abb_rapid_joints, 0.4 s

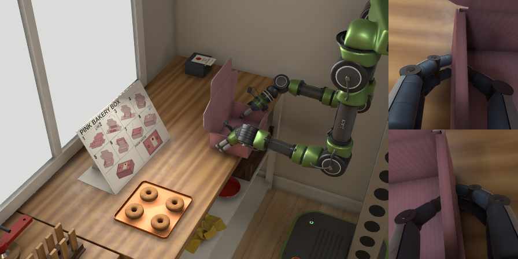R joints -2 -7 100 49 -60 65, 564 -134 30, 66 3 -75, -2 -100 -6, 4, tips 0 -10 142, 12 10 145, -12 12 144. L joints -3 -7 100 47 -60 63, 567 128 30, 68 -2 -73, -3 -100 0, 4, tips 0 13 143, 12 -8 146, -12 -7 146. Torso joints 627. Base. Camera -68 1696 1414, 35 -71 -61, -90 -44 0
T_ROB_R: MoveAbsJ [-1.5,-7.1,100.2,49.2,-59.6,65.0], vmax, fine, tool0;
T_ROB_R: g_MoveTo 3.8;
T_ROB_R: Set_thumb [0.0,-9.9,141.5];
T_ROB_R: Set_index [11.5,10.3,144.7];
T_ROB_R: Set_middle [-11.5,11.7,144.2];
T_ROB_L: MoveAbsJ [-2.9,-6.8,100.0,47.2,-59.8,62.6], vmax, fine, tool0;
T_ROB_L: g_MoveTo 3.6;
T_ROB_L: Set_thumb [0.0,13.1,142.6];
T_ROB_L: Set_index [11.5,-8.0,145.5];
T_ROB_L: Set_middle [-11.5,-7.2,145.7];
Set_torso [626.8];
Set_base [0.0,0.0,0.0];

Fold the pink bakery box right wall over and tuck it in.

T_ROB_R: MoveAbsJ [-3.2,-7.6,98.6,47.0,-55.8,62.6], vmax, fine, tool0;
T_ROB_R: g_MoveTo 0.0;
T_ROB_R: Set_thumb [0.0,7.0,132.6];
T_ROB_R: Set_index [11.5,-6.8,137.1];
T_ROB_R: Set_middle [-11.5,-5.0,137.3];
T_ROB_L: MoveAbsJ [-3.0,-7.4,100.4,47.8,-59.1,61.4], vmax, fine, tool0;
T_ROB_L: g_MoveTo 6.3;
T_ROB_L: Set_thumb [0.0,13.9,142.0];
T_ROB_L: Set_index [11.5,-8.3,145.9];
T_ROB_L: Set_middle [-11.5,-8.4,145.2];
Set_base [0.0,-0.2,0.0];
